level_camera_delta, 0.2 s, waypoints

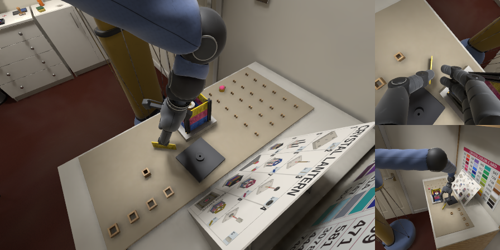R -113 484 351, -35 92 18, 16 -13 98, 13, tips 0 -19 176, 15 17 178, -15 17 178. Base. Camera 1472, -6 79 61, 100 7 0

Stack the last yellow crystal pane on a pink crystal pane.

R495523489495504508499t500500500i500501500m500500500 B500500500
